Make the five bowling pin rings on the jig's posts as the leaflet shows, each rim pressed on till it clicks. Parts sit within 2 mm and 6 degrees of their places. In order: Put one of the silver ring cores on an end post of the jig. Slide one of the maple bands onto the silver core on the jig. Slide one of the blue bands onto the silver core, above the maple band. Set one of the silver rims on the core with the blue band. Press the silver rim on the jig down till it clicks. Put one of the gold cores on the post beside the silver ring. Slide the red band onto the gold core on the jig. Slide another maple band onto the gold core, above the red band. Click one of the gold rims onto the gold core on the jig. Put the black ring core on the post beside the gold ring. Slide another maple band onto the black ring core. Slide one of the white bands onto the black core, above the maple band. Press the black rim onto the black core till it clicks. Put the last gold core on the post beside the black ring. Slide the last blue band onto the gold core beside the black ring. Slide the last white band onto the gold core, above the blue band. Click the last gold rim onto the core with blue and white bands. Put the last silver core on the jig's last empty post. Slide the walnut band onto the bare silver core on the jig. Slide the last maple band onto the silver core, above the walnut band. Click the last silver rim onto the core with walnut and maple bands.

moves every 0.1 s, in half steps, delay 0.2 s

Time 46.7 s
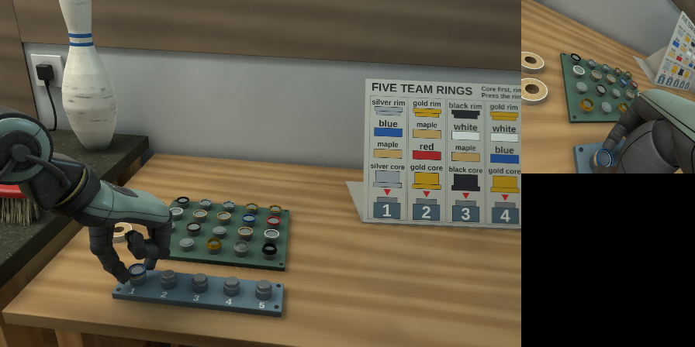C525 R458589360501600500572499570010t520536648i521577650m509553580r487550572e390570275

hold
hold
R500502500t501503500
hold
R500500500
Rt500500499i500499500
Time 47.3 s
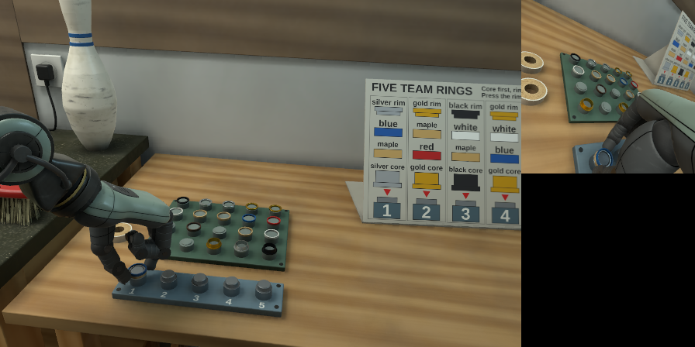C525 R459589360502600500572499570009t520537648i521576649m509552580r487550572e390570275

Rt500499500i500501500
Rt500498500
Ri500502500
Rt500498500i500502500
Rt499495500i499504500m500500502r500500502
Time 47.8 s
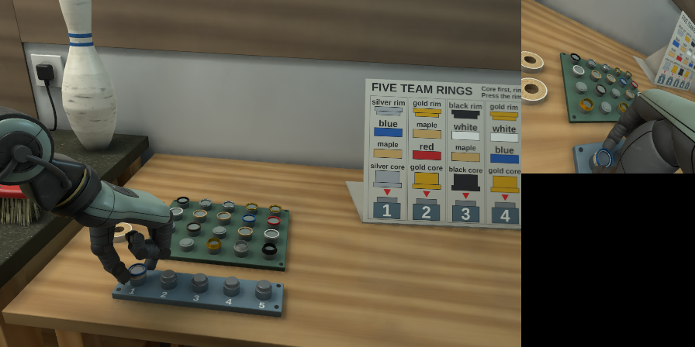C525 R459589360501600500572499570011t520535648i521578649m509552580r487550572e390570275

Rt499494500i499505500r500499505
Rm500500503r500499506
Rm499500503r500499505
Rr500500503
Rm500500503
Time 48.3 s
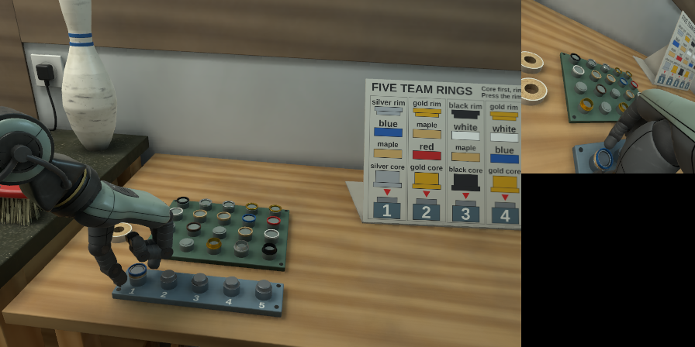C525 R459589360501600500572499570020t519529648i520583650m508552584r487548578e390570275

Rr500500501
Rm500500503
Rm500500503
R500498500
R500490502m500501502
R501480506
R503478514
R506482523
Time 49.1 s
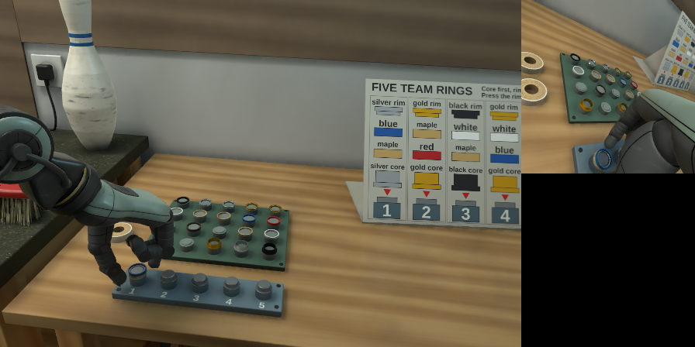C525 R459588361502600500572499570021t519529648i520584650m508552589r487548579e391570276

R512486539
R515490553
R520494564
R524496576
R527498586
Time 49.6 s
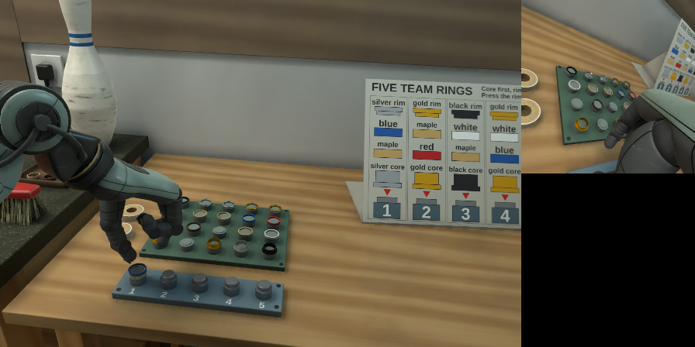C525 R462584371501600500572499570021t519529648i520584650m508553589r487548579e400571287

R527500594
R528500596
R528500596
R527502590502500500500
R524504580
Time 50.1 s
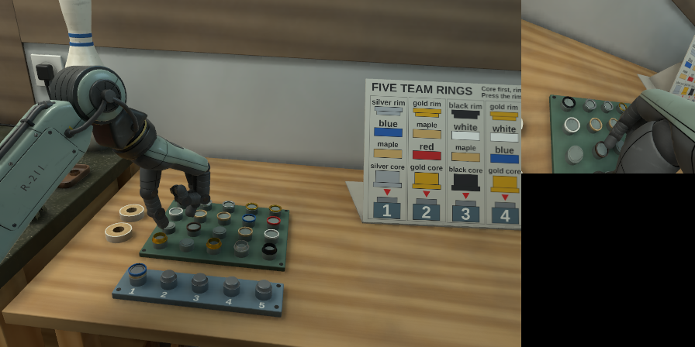C525 R468584392501600499572500570021t519529648i520584650m508553589r487548579e411570304

R521506568502500500500
R515506555
R512508541
R509512527
R505516514
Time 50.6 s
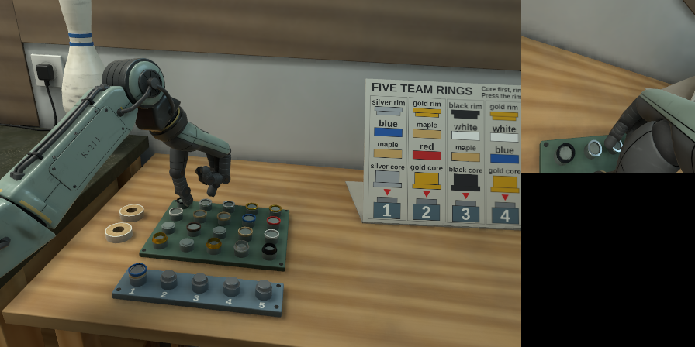C525 R475585413500600499572500570021t519529648i520584650m508553589r487548579e419564320

R503516506
R500510500
hold
hold
R500500500
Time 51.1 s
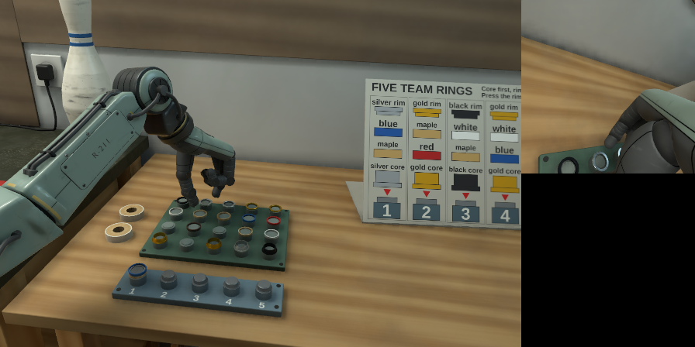C525 R476588417501600500572500570021t519529648i520584650m508553589r487548579e419564322

hold
R502506500
R502512500
R502514500
R502512500
hold
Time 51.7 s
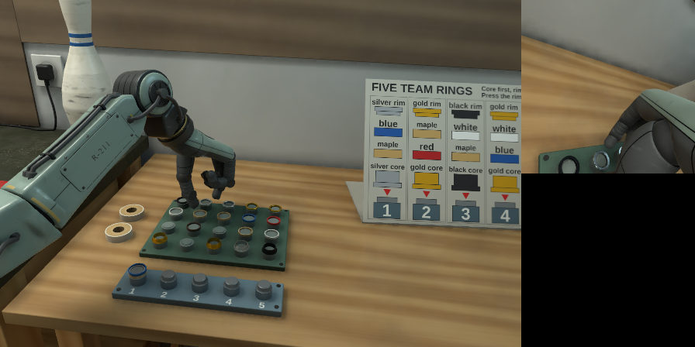C525 R476590417501600500572499570021t519529648i520584650m508553589r487548579e419564321

hold
hold
Rt500502500i500498500
R498500500t501501500i500500501
Rt501504500i501497500m500500497r500500498
Rt500501500i500499500m499500500r500500501
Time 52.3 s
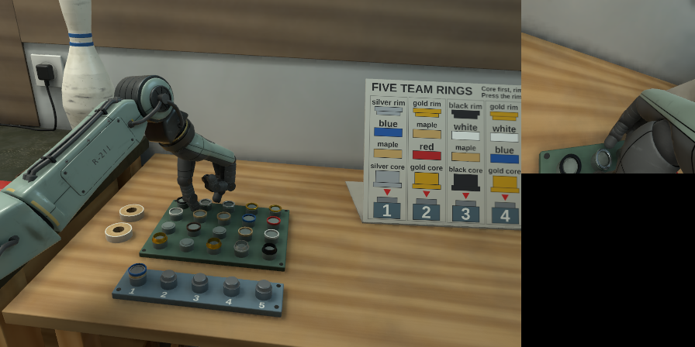C525 R477591417501600500572499570020t519530648i520583650m508553589r487548579e419564321

Rt500503501i500495500m500500501r500500501
Rt500503500m500500502
Rt500504500i500495500
Rr500500499
Rt500505499i501495499m500500497r500500497
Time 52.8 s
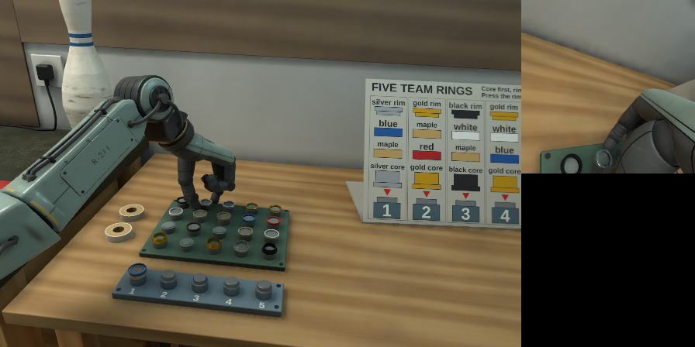C525 R477591417501600500572499570013t520534649i520578650m508553590r487548580e419564321

Rm500499496r500500496
Rt500505499i501495499r500500496
Rm500500496r500500496
Rm500500496
Rm500500496r500501497
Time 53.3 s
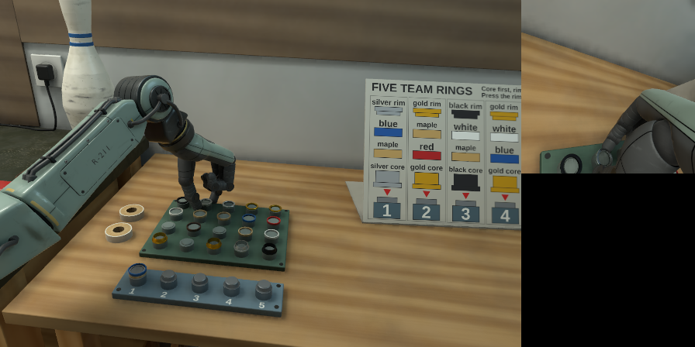C525 R477591417501600500572499570010t519536648i521576650m508552585r487548575e419564321

R500496500m500500497
R500486498
R500478496
R497476488
R492478477
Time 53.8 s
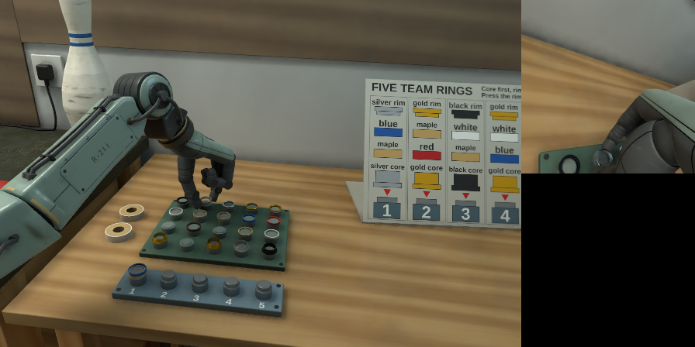C525 R476589417501600500572499570010t519536648i521576650m508552581r487549572e419564321

R488482461498500502500
R485486447
R482488436
R476492424
R475496414498500500500
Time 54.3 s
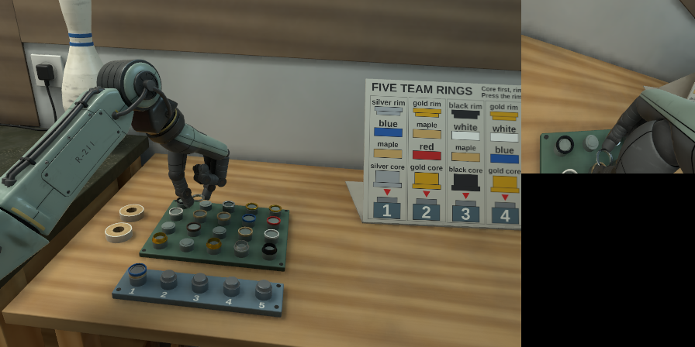C525 R473584407500600500572500570010t519536648i521576650m508552581r487549572e417566317

R475500408t502505499i500496499m500501499r500501499
R470502404
R470502404
R473502412t499504499
R476504420496500500500t498497501i499503501m500499510r500498508
